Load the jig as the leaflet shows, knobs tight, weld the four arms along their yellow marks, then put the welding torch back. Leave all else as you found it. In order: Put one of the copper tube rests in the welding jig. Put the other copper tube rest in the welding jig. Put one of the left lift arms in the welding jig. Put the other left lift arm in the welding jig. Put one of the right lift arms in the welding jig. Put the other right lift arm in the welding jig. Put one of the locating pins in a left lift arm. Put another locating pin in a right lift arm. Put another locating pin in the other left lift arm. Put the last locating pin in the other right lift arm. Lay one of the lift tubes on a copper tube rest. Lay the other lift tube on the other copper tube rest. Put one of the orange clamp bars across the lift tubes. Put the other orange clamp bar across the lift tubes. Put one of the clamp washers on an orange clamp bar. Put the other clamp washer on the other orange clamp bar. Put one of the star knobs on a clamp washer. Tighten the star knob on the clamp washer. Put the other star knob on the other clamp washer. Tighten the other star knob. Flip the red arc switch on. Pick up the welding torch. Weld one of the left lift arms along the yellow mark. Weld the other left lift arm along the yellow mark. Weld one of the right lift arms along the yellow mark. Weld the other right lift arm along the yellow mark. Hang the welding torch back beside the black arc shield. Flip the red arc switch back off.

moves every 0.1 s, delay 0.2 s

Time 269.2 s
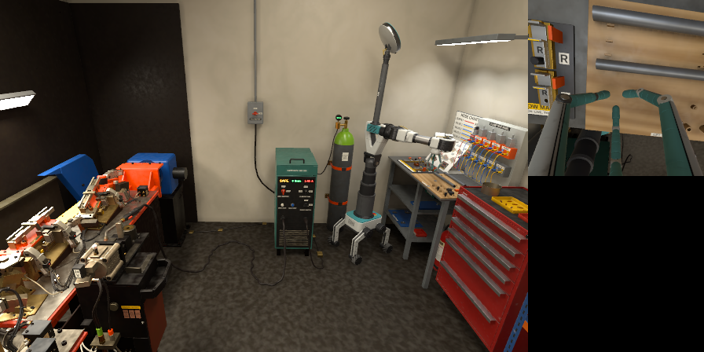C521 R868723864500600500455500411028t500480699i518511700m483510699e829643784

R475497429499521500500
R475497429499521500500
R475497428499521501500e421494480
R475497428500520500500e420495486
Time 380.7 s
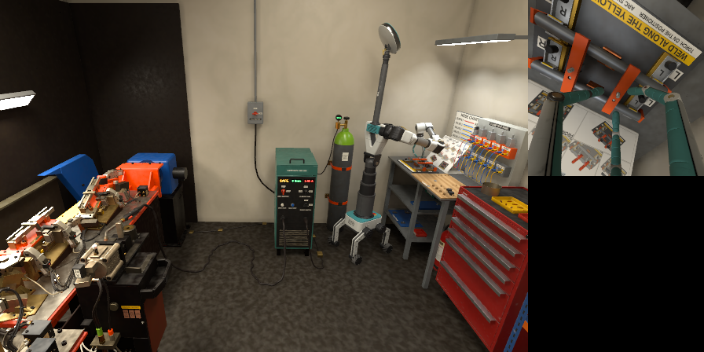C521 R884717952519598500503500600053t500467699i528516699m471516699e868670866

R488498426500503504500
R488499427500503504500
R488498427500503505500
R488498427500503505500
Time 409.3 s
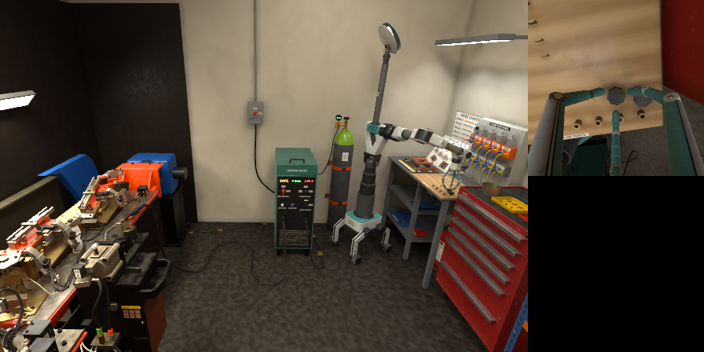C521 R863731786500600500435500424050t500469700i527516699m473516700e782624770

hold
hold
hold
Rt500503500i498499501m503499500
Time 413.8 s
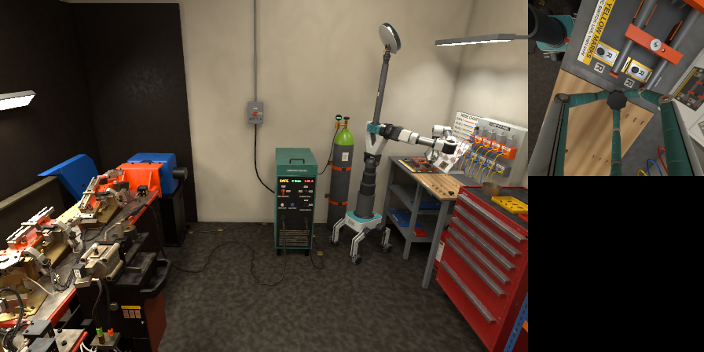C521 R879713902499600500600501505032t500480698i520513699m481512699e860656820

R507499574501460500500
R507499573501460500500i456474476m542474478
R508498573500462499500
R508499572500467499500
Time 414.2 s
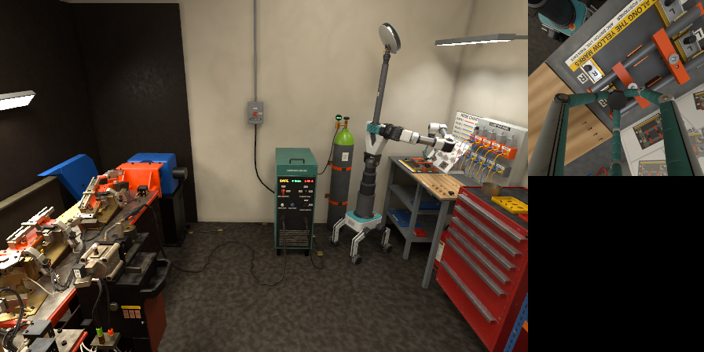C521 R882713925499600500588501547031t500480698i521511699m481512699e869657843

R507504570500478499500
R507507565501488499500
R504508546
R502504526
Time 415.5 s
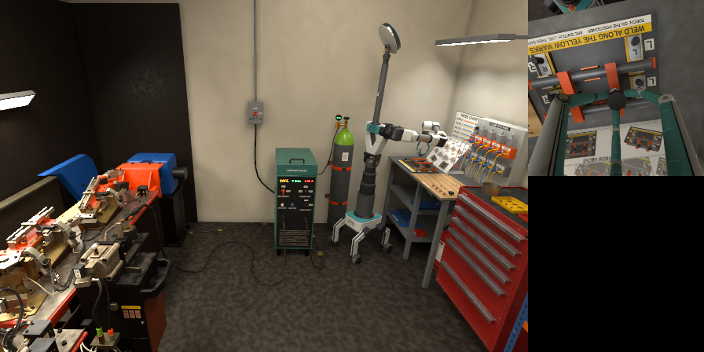C521 R886716957500600500566500576031t500480698i520512699m480512699e871657870

hold
R498499501
hold
Rt500531488i455475475
R498500500
R497502499499500500500
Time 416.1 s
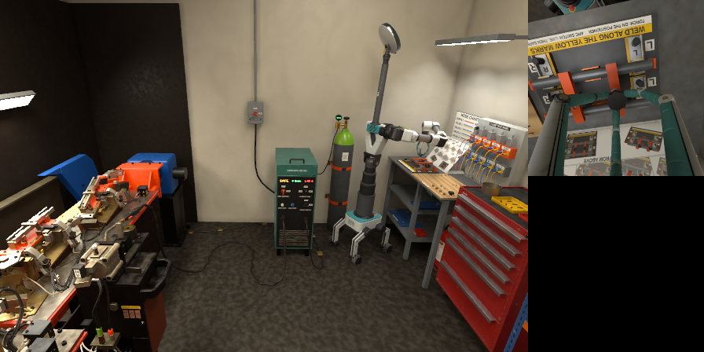C521 R886716957500600500566500576031t500480698i520512699m480512699e871657870

R497505498
R498509499
R498509500
Rt500531489i457474477m545477477
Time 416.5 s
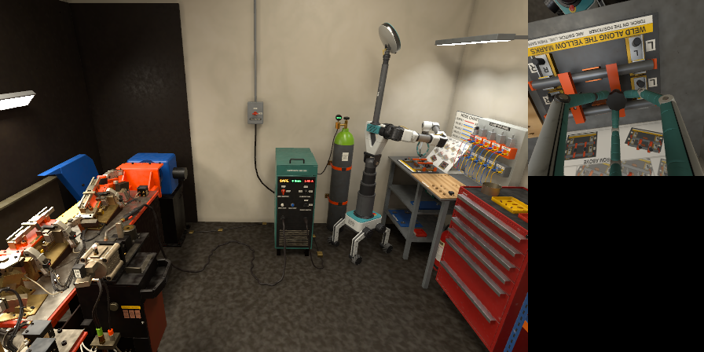C521 R885717956500600500566500576031t500479698i519512699m479511699e871657870

hold
hold
hold
R498503500
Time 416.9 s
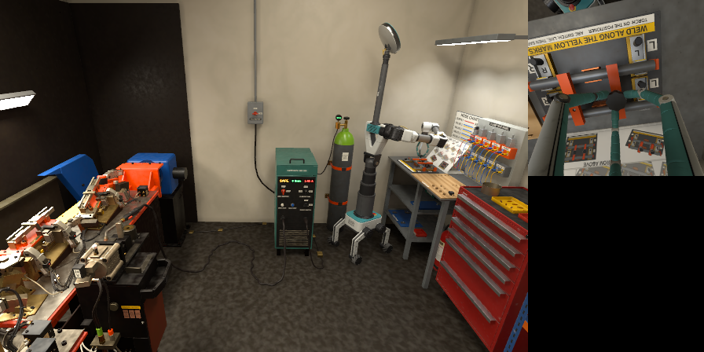C521 R885718956500600500566500576031t500479698i518512699m479510699e871658870

hold
Ri458473477m546478477
R498503499
R499503499
hold
R500503500
hold
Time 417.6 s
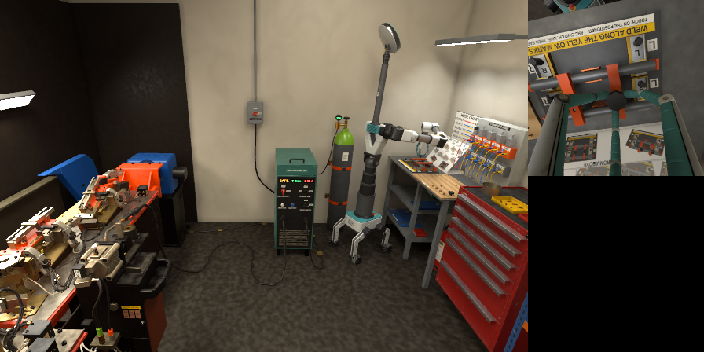C521 R885718956500600500566500575031t500479698i519512699m480511699e871658870

R500503501
hold
R499503502
hold
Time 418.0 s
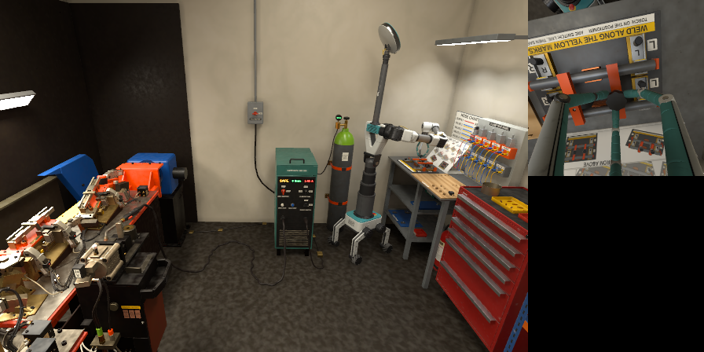C521 R886718956500600500566500576031t500479698i519511699m480511699e871658870

R498503502
R498503501
R497503501
hold
R497503500
R498503500
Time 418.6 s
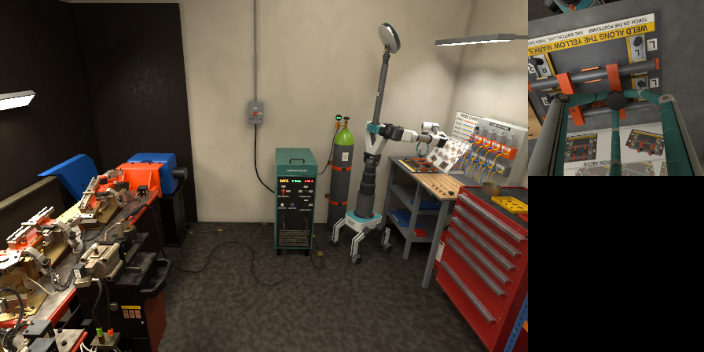C521 R885718956500600500566500575031t500479698i519511699m480511699e871658870

hold
R499503500
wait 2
R497503501
R496503501m546478477
R496503500
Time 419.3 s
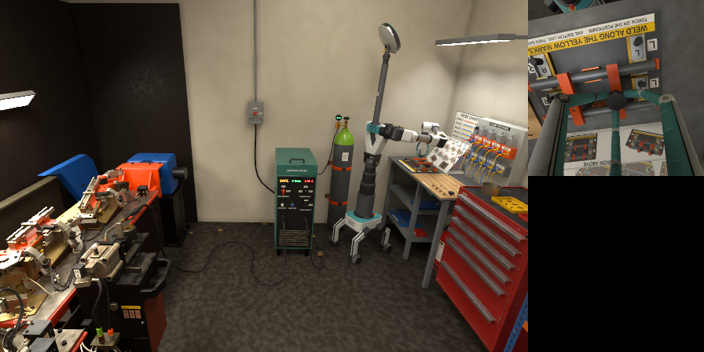C521 R885718956500600500566500576031t500479698i519511699m480511699e871658870

R497503499
R498503498
R499503498
R500503499
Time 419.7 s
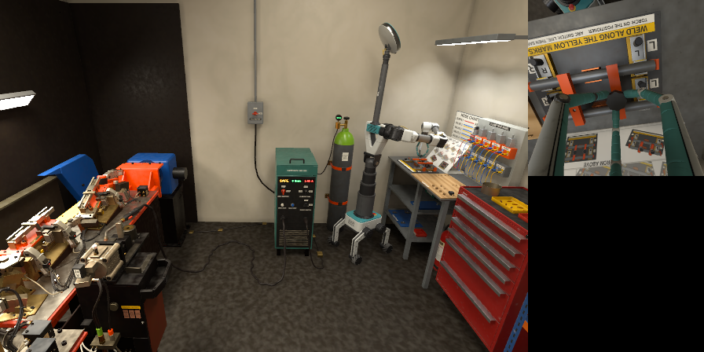C521 R885718956500600500566500575031t500479698i519512699m480512699e871658870

R501503499
R501503500
R501503501
R500503502i455476477
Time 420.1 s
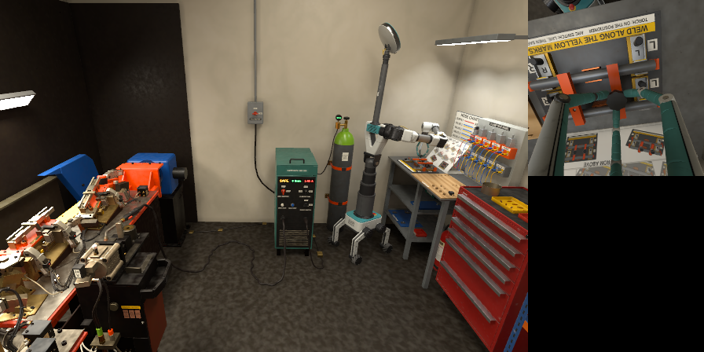C521 R885718956500600500565500576031t500479698i521511699m481512699e871658869

R500503503
R499503503
R498503503
Rm544476476
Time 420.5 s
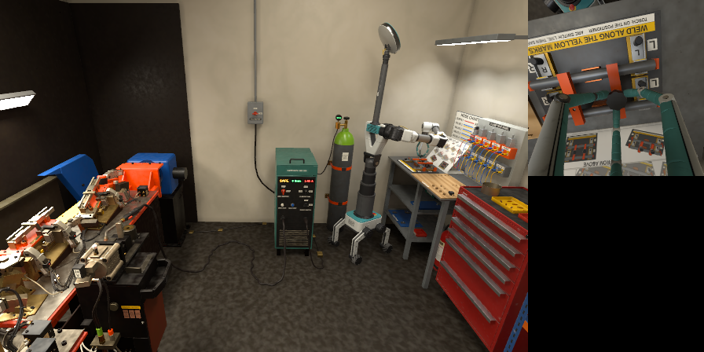C521 R886719957500600499566501576031t500479698i520511699m481512699e871658870

R496498501
R496498500
Ri455477477
hold
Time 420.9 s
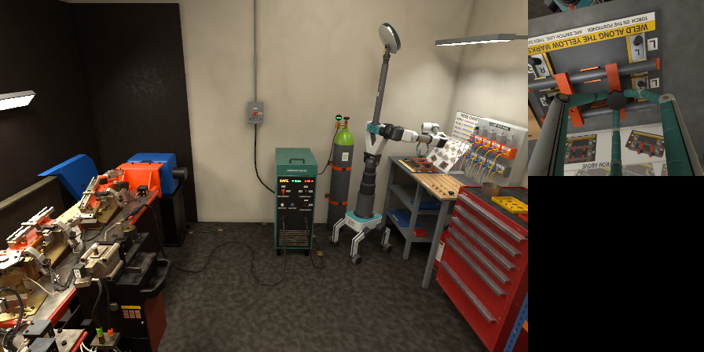C521 R886719957500600499566500575032t500479698i520511699m481512699e871658870

R498498499
hold
hold
R498498500500522500500t500530489i456477477m543476477
R498498500500544500500t500528490i457478478m542476478
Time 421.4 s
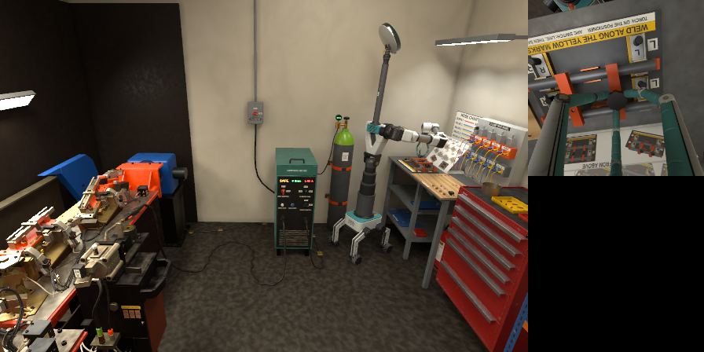C521 R886719957500600500565500576032t500479698i520512699m481512699e871658870

R498498500500563500500t500528491i458478479m541477479
R498498500500570500500t500527491i459479480m540478480
R498498499500572500500
R498498499500573500500t500526491m539478480
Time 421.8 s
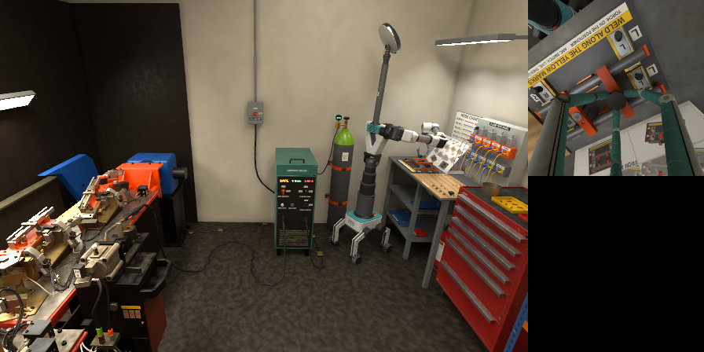C521 R885719957500600500595500530032t500479699i520512699m481512699e871659870

R498498499500573500500i460479481
R498498499500573500500e498510501
R498498499500573500500m537478482
R498498499500573500500e500501499
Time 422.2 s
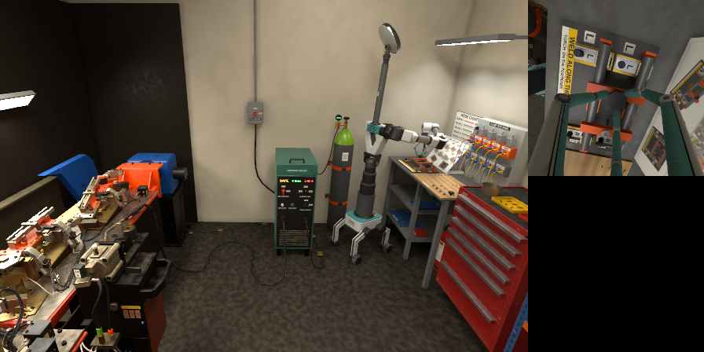C521 R885719957500600500589500453032t500479699i521512699m482512698e870662870

R498498499500573500500
R498498499500573500500
R498498498500573500500
R498498498500573501500i459481481m536478482
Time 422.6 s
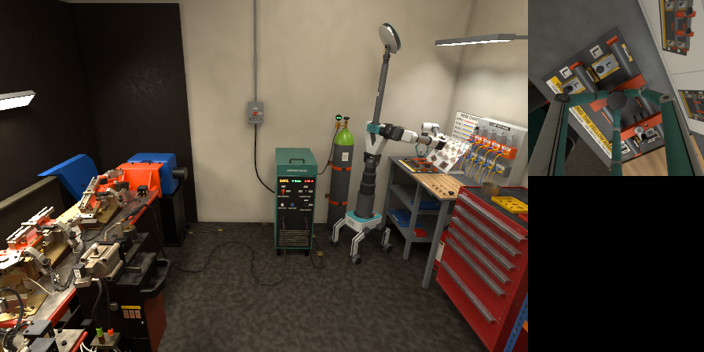C521 R886719957500600501529501404032t500478699i521511699m482512698e870662870

R498498498500573501500e501496499
R498498499500573501500
R498498499499573500500
R497498499499573500500
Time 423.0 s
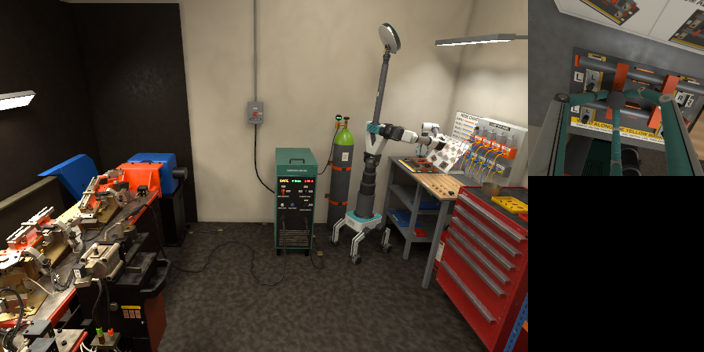C521 R886719957500600501452501412032t500478699i520511699m481511698e870663870

R497498499499573500500e500498500
R497498498500573500500
R497498498500573500500
R497498499500573500500i462480482
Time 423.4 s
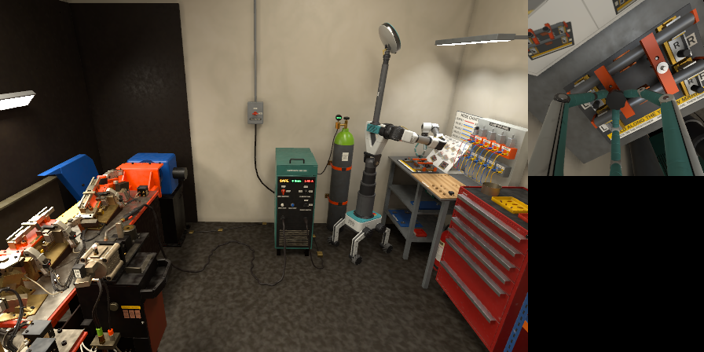C521 R886719957501600500404501473032t500477699i519512698m480510698e870663870

R497498499500573501500e500500499
R497498499500573501500e501496499
R497497499500573501500
R497497499500573500500
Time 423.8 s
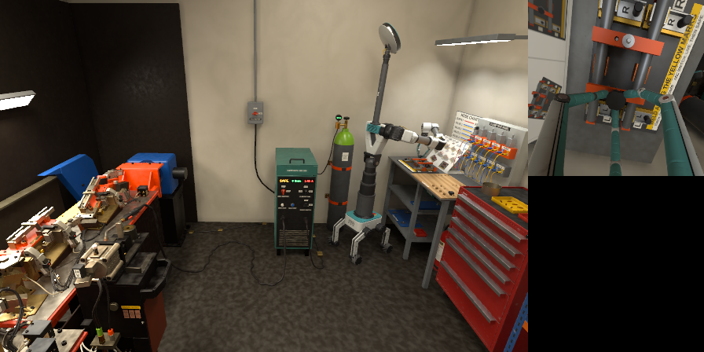C521 R886719957501600500413500550032t500478699i519512698m480510698e870663870

R497497499500573500500i464478482
R497498499500569500500
R497497499500551501500
hold
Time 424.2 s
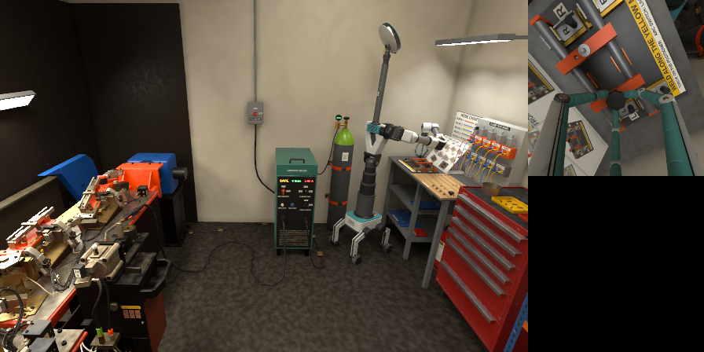C521 R886719957501600500475500597032t500478699i519512698m480511699e870664870

R497497499500512500500
hold
hold
Ri464476482m539480481
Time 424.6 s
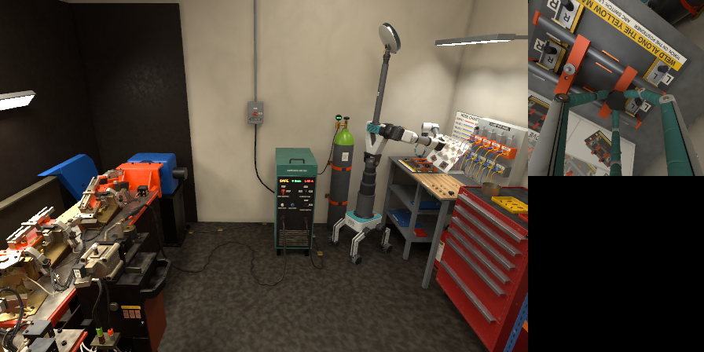C521 R886719957500600500500500600032t500478699i519512698m480511699e870665871

hold
Rt500514497i481488493m521489493
R497498499t500501500i499500500m500500501
Rt500499500i500501500m499500500
R498499500t500498500i501501500
Rt500498500i501501500m500500499
Rt500497500i502501500m500500499
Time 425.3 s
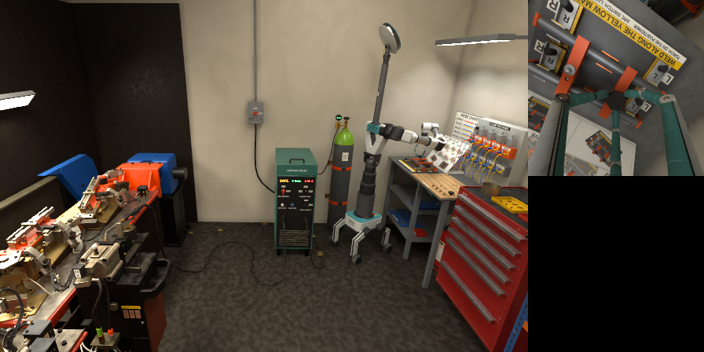C521 R885719956500600500500500600037t500477699i521514699m476513699e870665871

Rt500495500i504502500m497502500
Rt500495500i504501500m497502500
hold
Ri502500500
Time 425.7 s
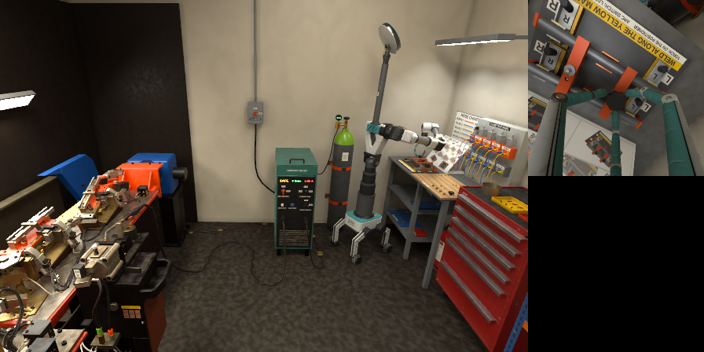C521 R885719956500600500500500600045t500471699i524515699m474514699e869665871

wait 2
R499499500500488500500
R499499500499466500500
R499499500499445500500
R499498501500432500500
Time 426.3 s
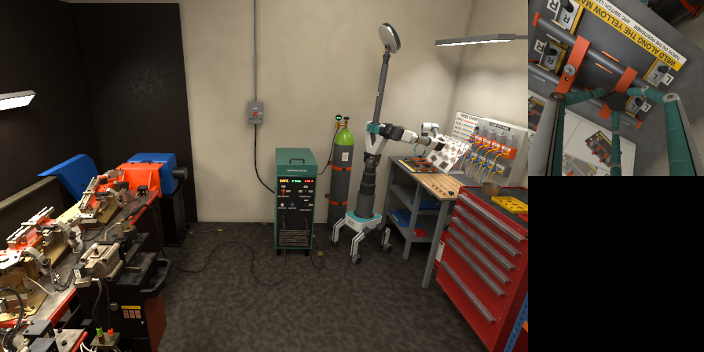C521 R885719956500600500494500600048t500470699i526515699m473515699e870665871

R498498501500427500500
R498499500500425500500
R498499500500425500500
R499499500500425500500
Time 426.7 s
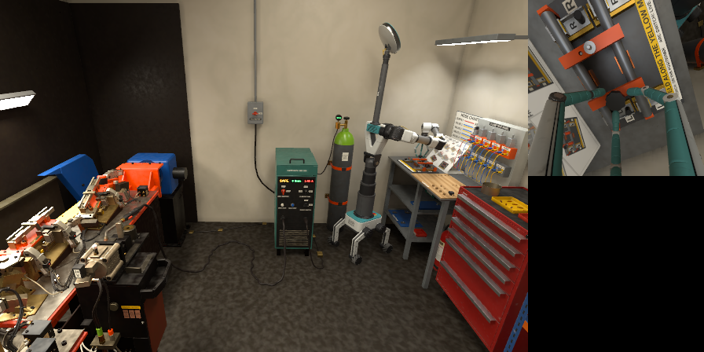C521 R885719957500600500438500578048t500470699i526515699m473515699e870662870

R499499501500425500500
R499499500500425500500
R498499500500424500500
R499498500500424500500
